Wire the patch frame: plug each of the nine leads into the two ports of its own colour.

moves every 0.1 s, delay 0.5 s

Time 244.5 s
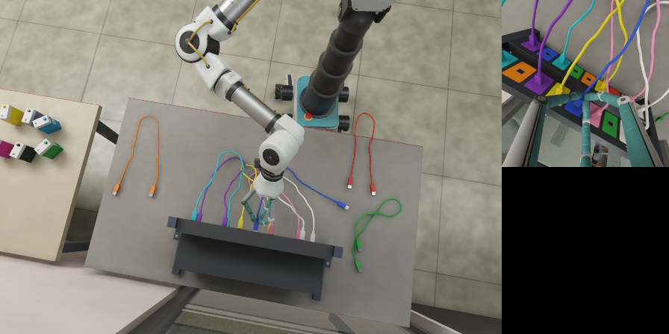C578 R509759261486582444598505482004t500486701i505502698m497505697e468703375

Rm507488496
Rt500500499i503502502m504492497
Rt500493498m502493497
Rm500494497
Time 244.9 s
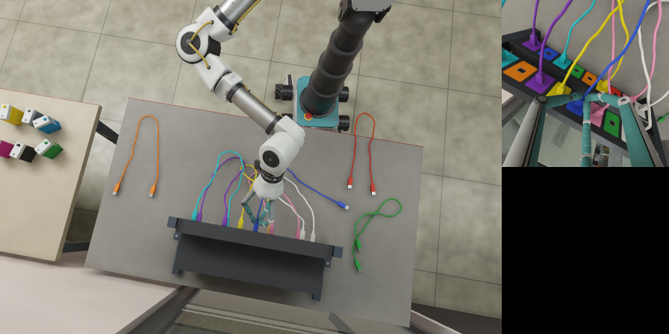C578 R508759261485582445598506482005t500487700i505503698m496506698e468703376

Rt500494498m498498499
Rt500490500m495503502
Rt500485502m493507504
Rt500484503m493510505
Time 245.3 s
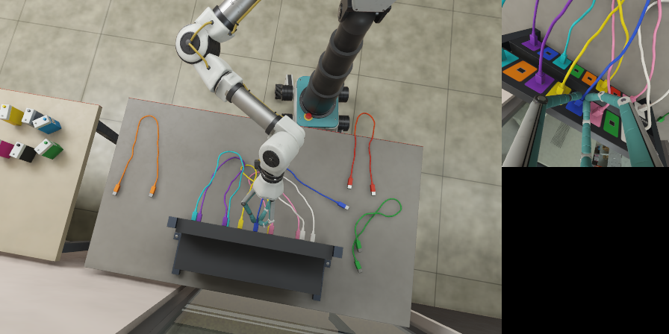C578 R509759261485582445598505482007t500484700i508504700m497504697e468703376

Rt500495502
Rt500503500m501498500
Rt500507499m503494499
Rm503494499
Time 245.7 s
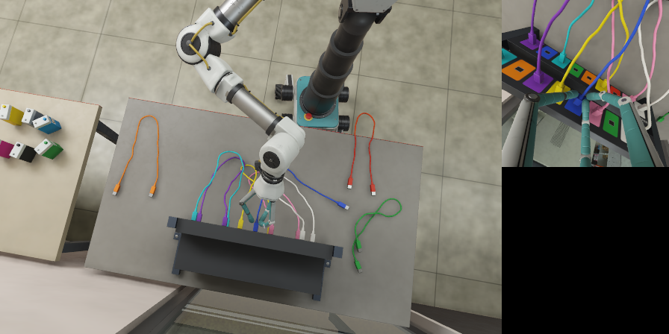C578 R509759260486582444598505482018t500471699i508505700m494506697e468703376

Rm501497500
Rt500501500m500498500
Rm500498500
Rm501497500
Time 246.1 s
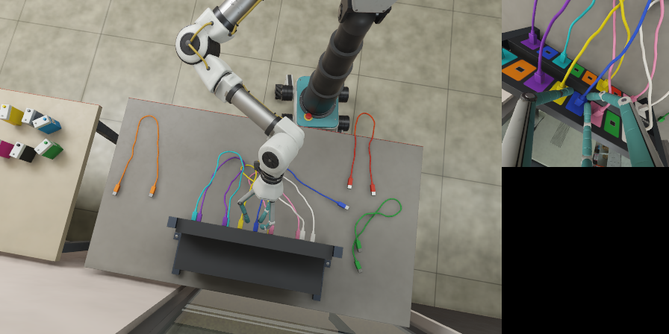C578 R509759260486582444598505482023t500468700i508505700m491508700e468703376

R502496502m502496500
R503488506m502495499
R509480511500498500500
R521476518500493500500m502496498
R535479522500487500500m501500499
R548487521500482500500m499503500
R556494518500478500500
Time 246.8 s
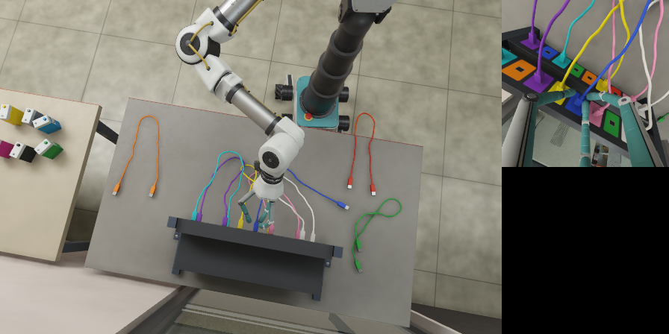C578 R509759260486582444598505483019t500471700i508505700m492504700e468702376

R561498515500476499500m499502501
R562499514500475499500m499501501
R561500514500475499500
R559503514499475499500
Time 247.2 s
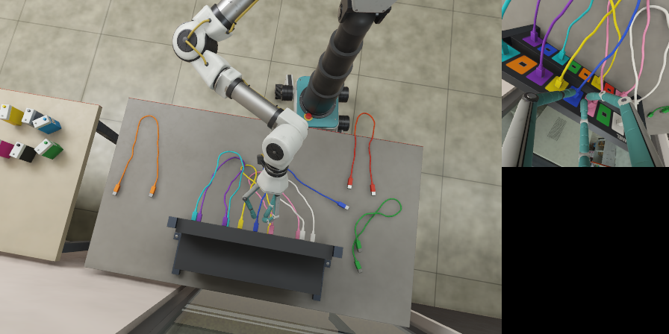C578 R516752265490582443599505491017t500471700i508505700m494501698e466701377

R556511513500475499500
R551520512500476499500
R545531511500476499500
R542540510500475499500
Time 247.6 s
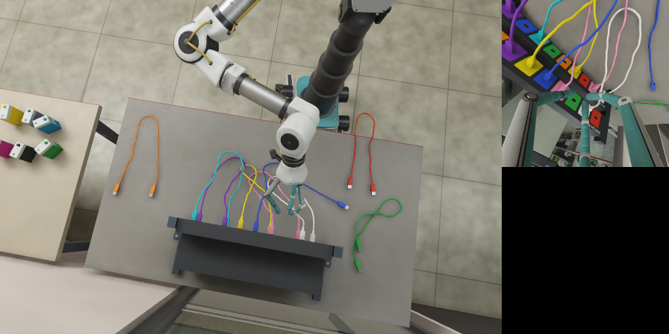C578 R536752270506582443598505517019t500471700i508505700m492504700e468702375

R539545509499475499500
R539548508500475499500
R538548508500476499500
R538547507500476499500
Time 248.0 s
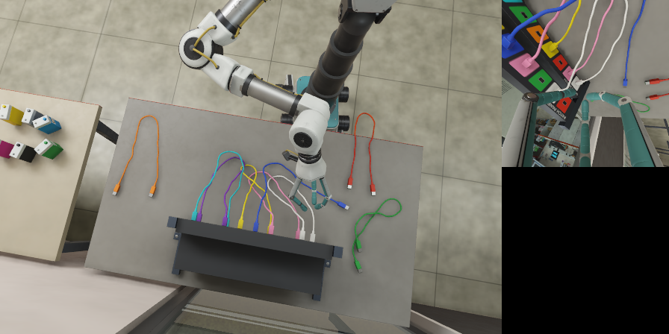C578 R555756274522582447590504543019t500471700i508505700m492504700e471705373

R538547507500476500500
R535545506500478500500
R527540505500483500500
R519532504500488499500
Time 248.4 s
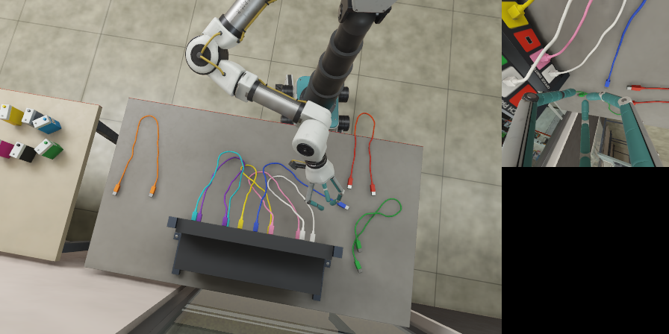C578 R568771277537581455575503566019t500471700i508505700m492504700e476709371

R510519503
hold
R502502502
hold
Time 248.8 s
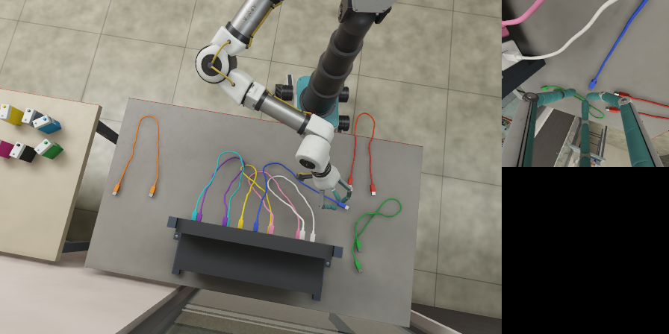C578 R581786280547581466555503583019t500471700i508505700m492504700e482712366

hold
R502507501
R502514501
R502519500
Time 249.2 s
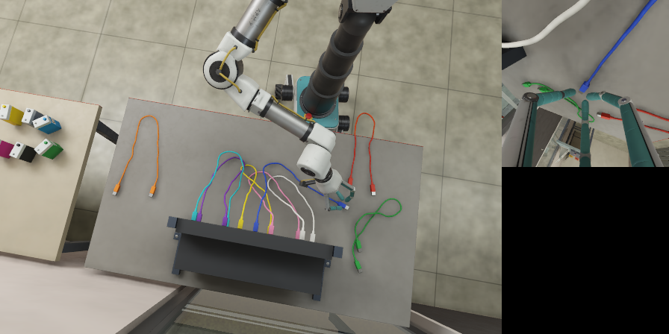C578 R584793280551581470548502588019t500471700i508505700m492504700e484714365

R500518499499501501500
R500512499
hold
hold
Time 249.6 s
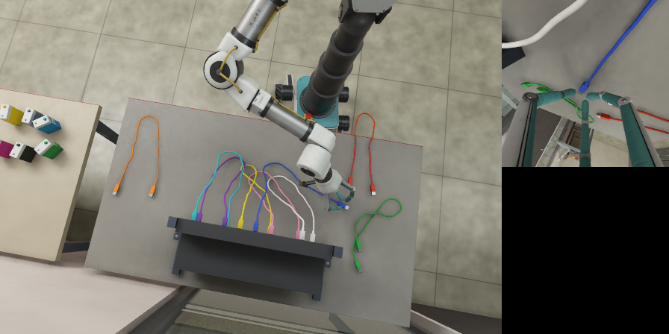C578 R584795281551581470548502588019t500471700i508505700m492504700e485714366

R501500501500500500500
Ri502499501
Ri503499501
Ri505499501
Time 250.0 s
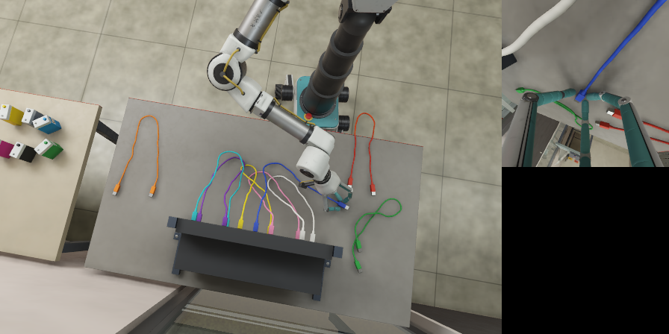C578 R584800280550581469549503587018t500471700i507505699m492504700e487716366

Rt500510501i502500501m507496497
Rt500518495i493496496m507496496
Rt500519495i489493494m506497497
Rt500519494i489493494m507496496
Rt500519494i487489493m511491494
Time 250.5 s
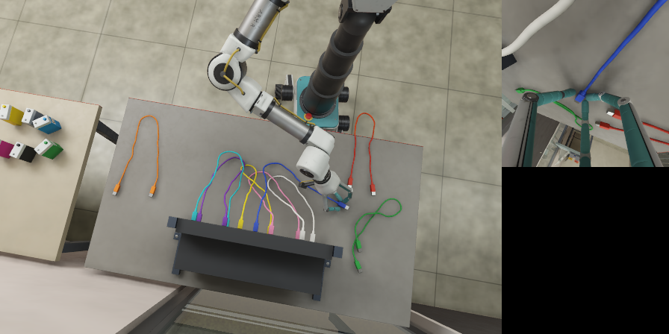C578 R584800280550581469549503587018t500471700i506504699m492504700e487717366

Ri487486492m514487492
Ri489483493m512485493
Ri490481492m512484492
Ri491480492m511482492
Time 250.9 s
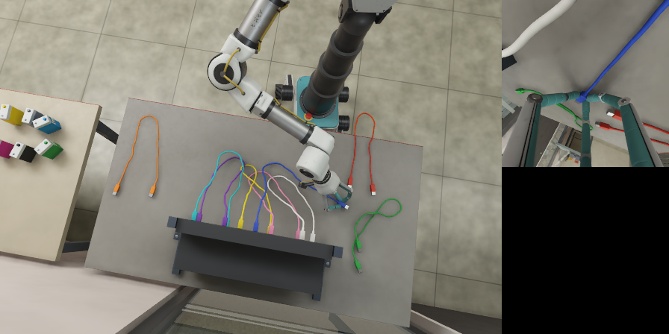C578 R584800280550581469549503587009t500482698i504505698m495505698e487717366

hold
hold
hold
R501489501
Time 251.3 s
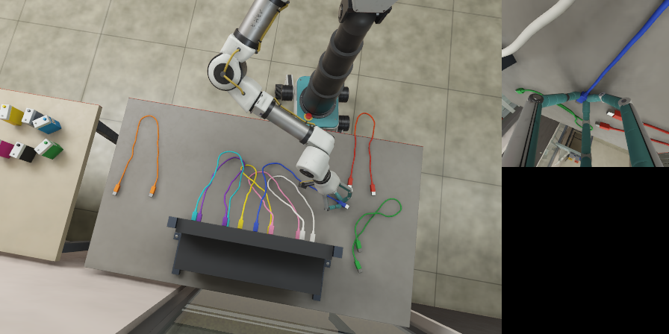C578 R584800280550581469549503587008t500482698i505504698m496504697e487717366

R499477501500501500500
R490463501500504500500
R480453502500509500500
R469448503500513499500
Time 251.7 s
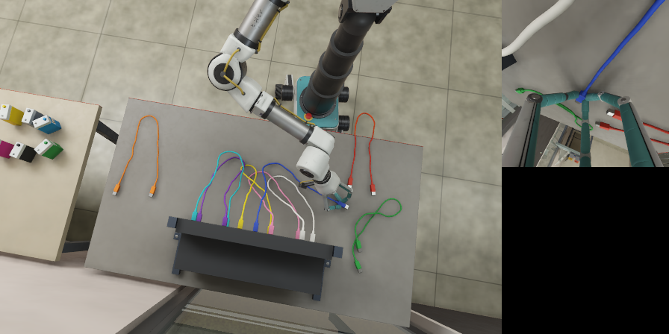C578 R584800280550581469549503587007t500480698i506502698m496502697e487717366

R463446503500516499500
R460446503500518499500
R459446502500518499500
R459446503500518499500
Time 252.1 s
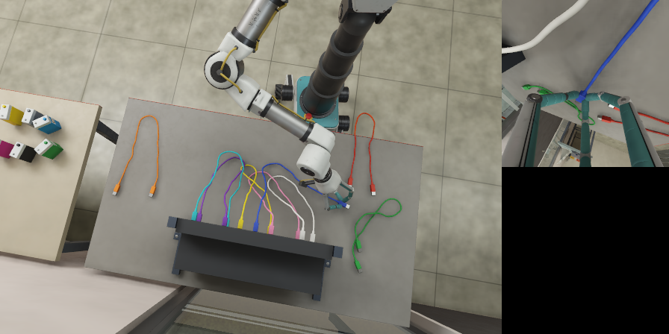C578 R582791280549581467552503585007t500480698i506502698m496502697e483713367

R459446503500518499500
R457449502499519500500
R453454502499519500500
R447466502499519500500
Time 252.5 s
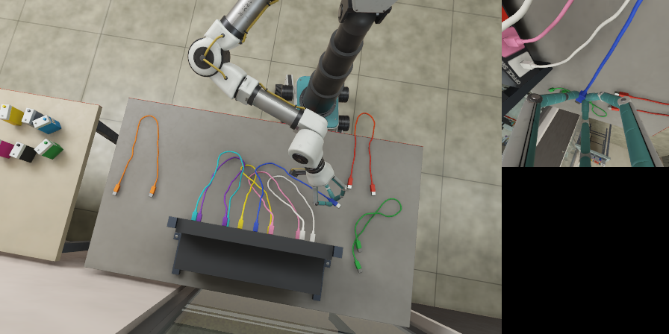C578 R568774280543580458567502574007t500480698i506502698m496502697e472707374

R441479502500519499500e474474529
R437490502500519499500
R435495501500519499500
R435498502499518500500
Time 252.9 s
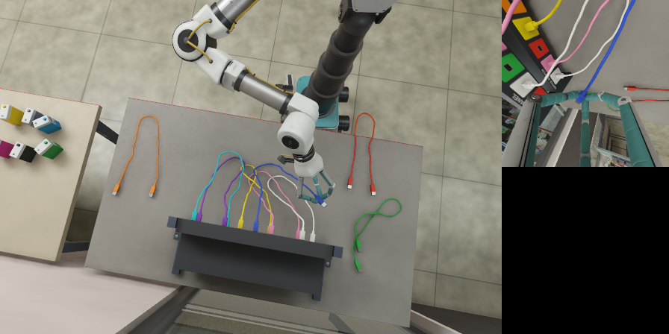C578 R553757280534580450581502558007t500480698i506502698m496502697e464700380

R435498501499518500500
R435498501499518500500
R435498501500519500500
R435498501499519500500
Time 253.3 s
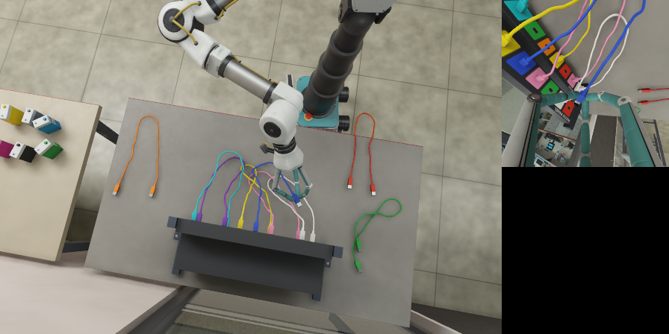C578 R533752280523579444592501540007t500480698i506502698m496502697e456692389

R435499501499519500500
R434498501499519500500
R436499501499518500500
R443507500499516500500
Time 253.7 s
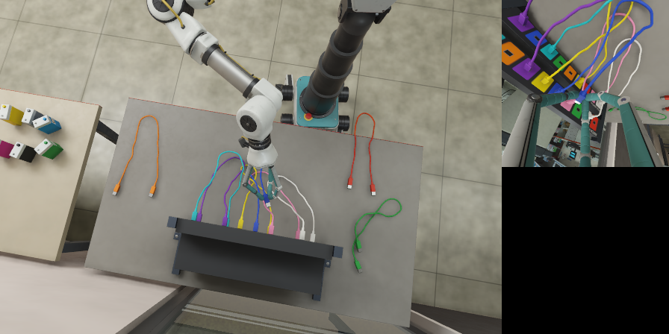C578 R510752279512579439598501520007t500480698i506502698m496502697e451686398

R453517500499513501500
R470531500500509501500
R485540501
R496547501
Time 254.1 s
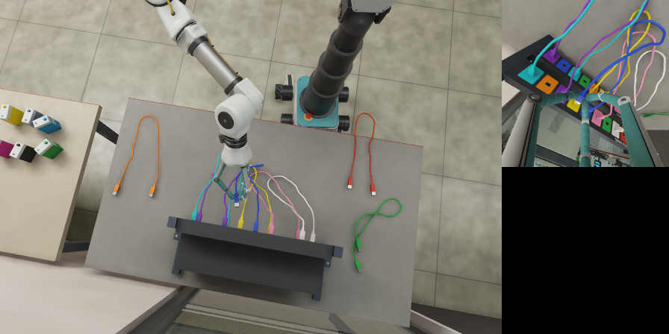C578 R488752279499578438600500499007t500480698i506502698m496502697e448681405

R501548500
R501548496
R500545490
R499534482e512523484
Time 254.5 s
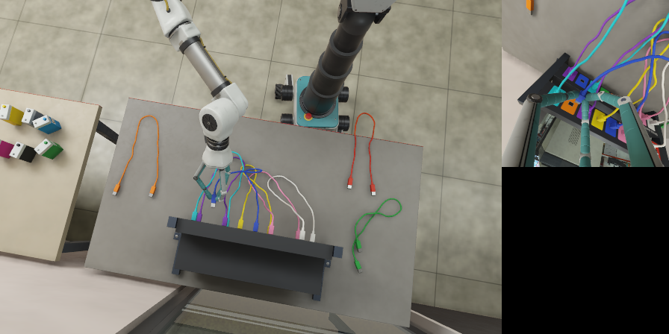C578 R475760279491578438599501487007t500480698i506502698m496502697e448682406

R498522479
R498510483
hold
hold
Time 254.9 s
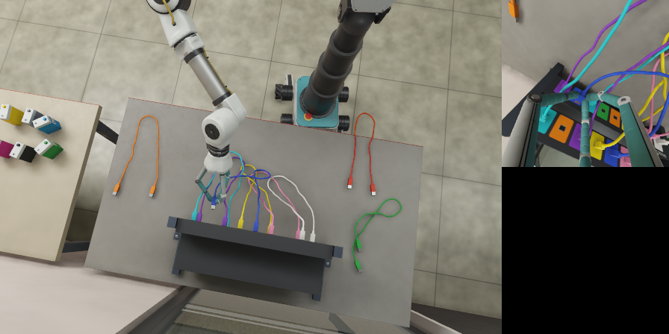C578 R474776277491578438599501487007t500480698i505502698m496502697e451691404

hold
hold
hold
R500498495500499497500
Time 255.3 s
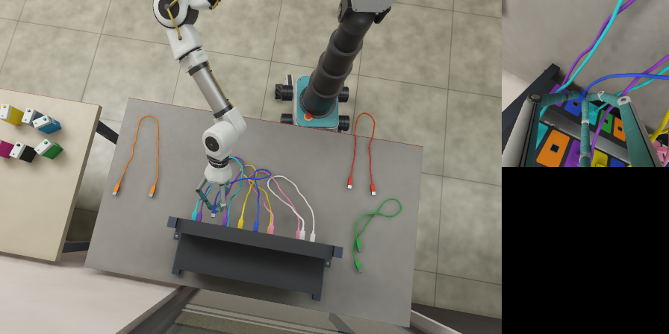C578 R473782272491578438599501487007t500480698i505502698m496502697e454695399

R499497490500499495500
R499497487500500495500
R500497488500500496500
R500498491
R500498492
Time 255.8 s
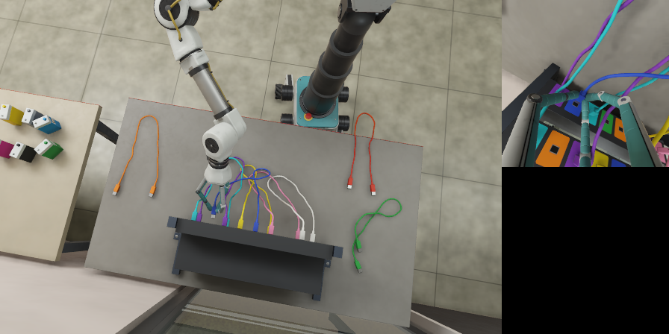C578 R473782271491578438599501487007t500480698i505502698m496502697e454695399

R500498492
R499498491
hold
R500498494
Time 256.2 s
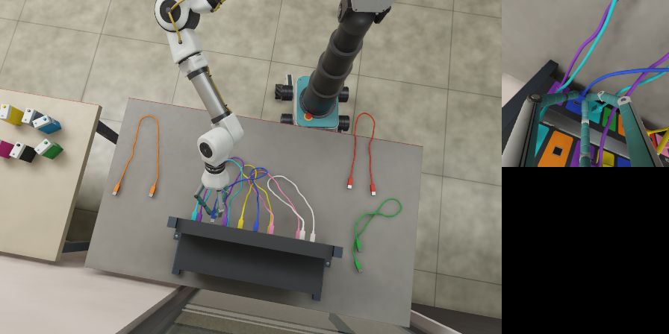C578 R473782267495578438599496487007t500480698i506502698m496502697e455696396

hold
hold
hold
Rt500489500i507504500m489506503
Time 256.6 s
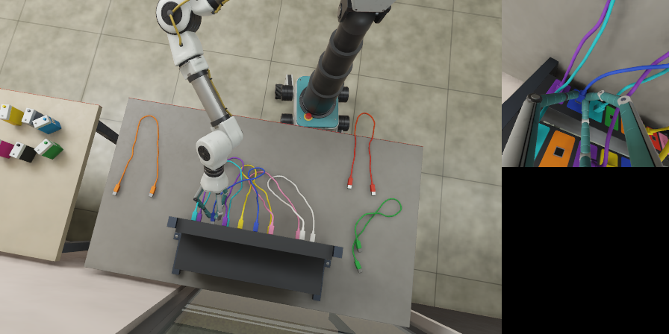C578 R472782265496579438599495487008t500479699i507501698m498502696e456696394

Ri508505500m487508504
R501498498t500489500i508505500m486508504
Rm495503501
Rt500500501i499499500m502498499
Rt500502501i496498501m507495498
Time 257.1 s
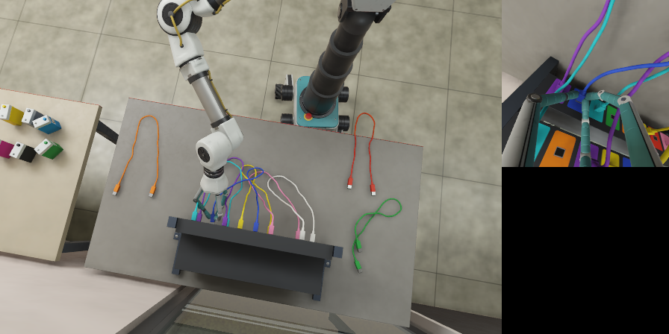C578 R472782265495579439599495487008t500479698i507501698m498502696e456697394

Rm507496498
Rt500501500i495497500m503499500
Ri493496499m499501501
Ri492495498
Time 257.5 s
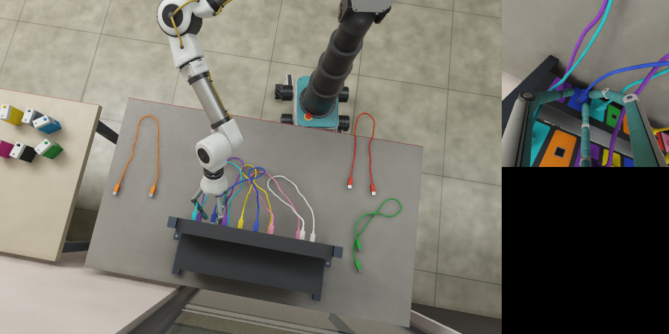C578 R472782264496578438599495487030t500467698i515506697m487508699e456697394

Ri492495497m499500500
Ri494496497
Ri496498497
Ri499499497
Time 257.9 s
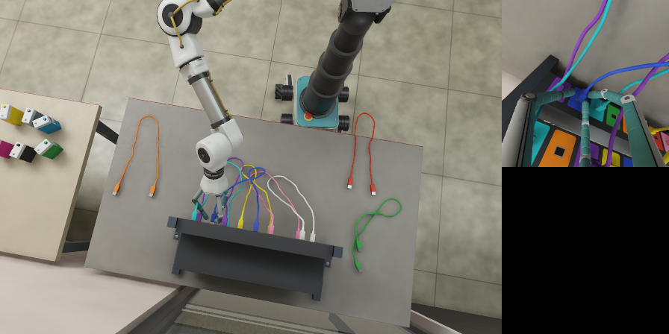C578 R472782264496578438599495487022t500470699i512504699m493505698e456697394

Ri501501498
Ri503502500
R501499503501500500500i504502502
R501499508502501500500i503501504
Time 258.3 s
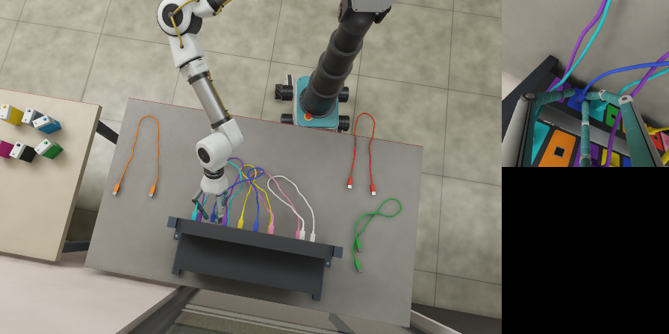C578 R473782264496579438599495487020t500470699i508501697m491505698e456697394

R502499513503502500500i500500502
R502499516503503500500i498499500
R502499514503503500500
hold
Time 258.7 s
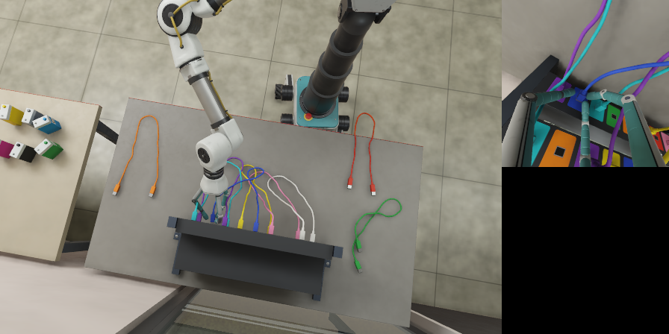C578 R472782264496578438599495487022t500470699i511503696m491505698e456697394

Rm501500499
Rm503499499
R501499502m504499498
Rm502499499
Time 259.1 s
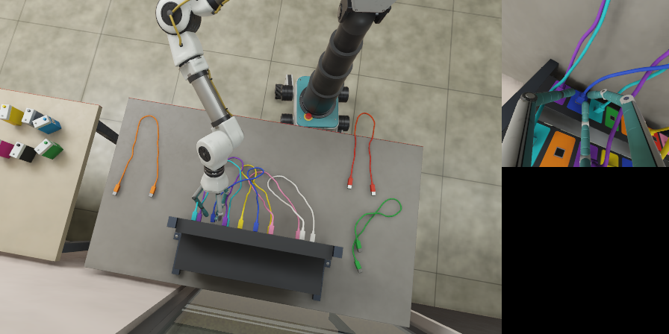C578 R472782267494580441599496484023t500470699i511504698m491505699e455695395

hold
Rm500498500
Rt500507502i489497498m510491497
Rt500509501
Rt500510500m511491497
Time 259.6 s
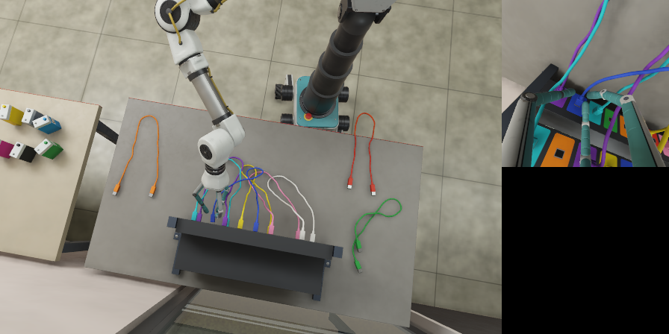C578 R472782269493581442598496483022t500470699i511503698m492506698e455695396

Rt500512499m509495497
Rt500512499m506498498
Rt500512499m504498498
Rt500513498m506496497
Rm508491494
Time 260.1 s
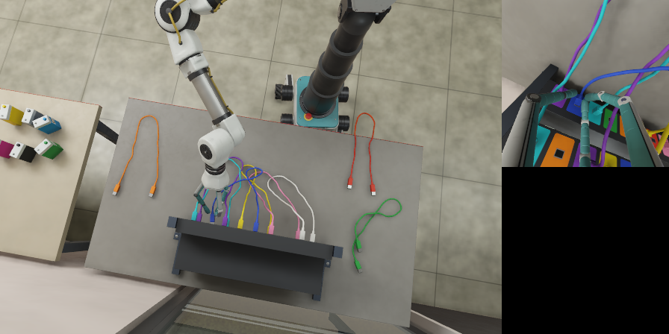C578 R472782269493581442598496483009t500478700i505501698m495501697e455695396

Rm510486493
Rm511482492
Rt500509497m510483493
Rm507487495
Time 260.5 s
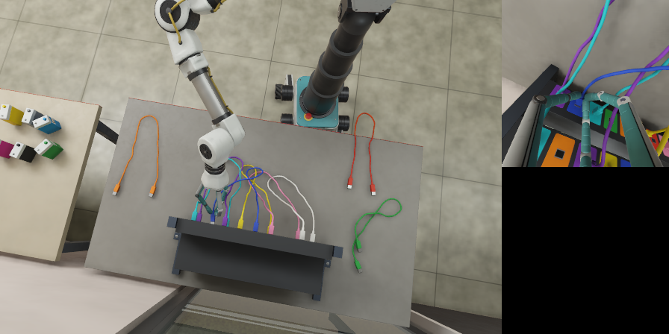C578 R472782269493581442598496483005t500486701i505501698m496505698e455695396

Rm510484493
Rm510481492
Rm509480492
R502498498
R503498495m509480492
R502498491
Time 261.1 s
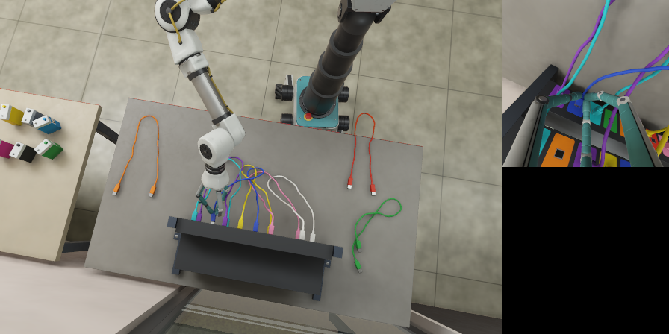C578 R472782269493581442598496483004t500486701i505501698m497505697e455695396

R501498488
R499497483
R498497478m503495499
R498497478m504493498
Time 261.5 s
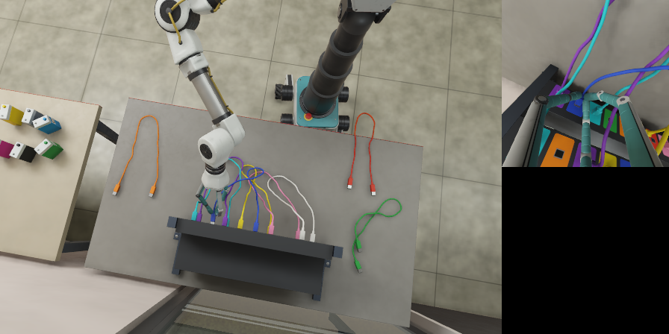C578 R473782269493581442598496483004t500485701i506500698m497504697e455695395

Rm504489498
R502497486m504484498
R503498492m504483497
R503498495m505482497
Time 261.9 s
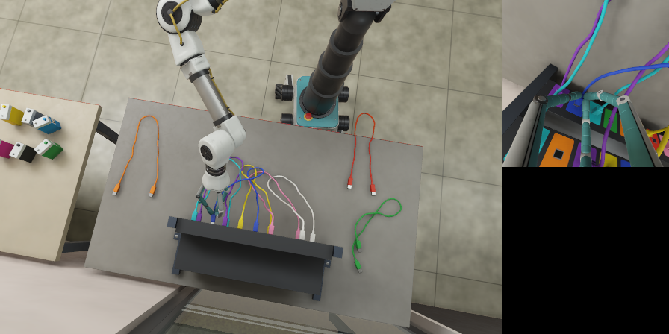C578 R473782268493582443598496482004t500485701i506499698m499503696e457696393

R503499497
R503499497
hold
Rm501496497
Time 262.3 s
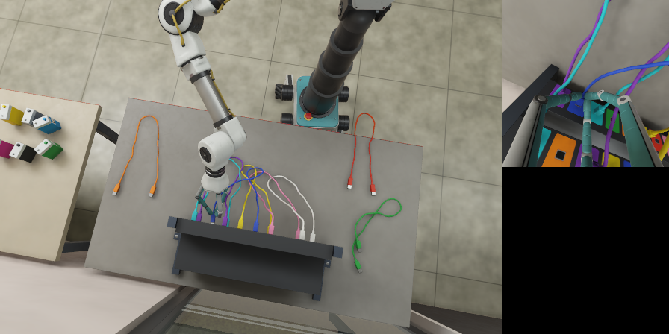C578 R472782268492582443598496482005t500486700i507500698m500504697e457696393

Rm499495497
Rm498493497
Rm500488496
R504498496m502485495
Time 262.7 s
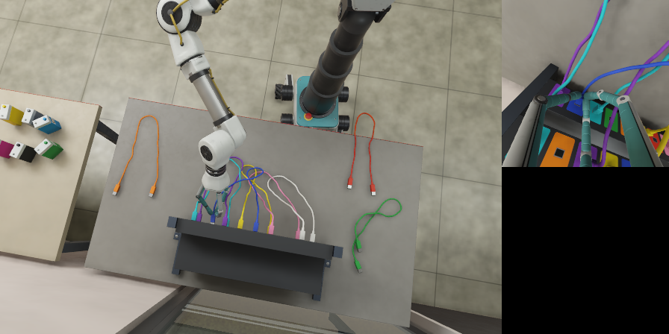C578 R473782268493581442598496482004t500484701i507499698m499503698e456696394

R505497497m505482495
R505497496
R504497492
R503497486
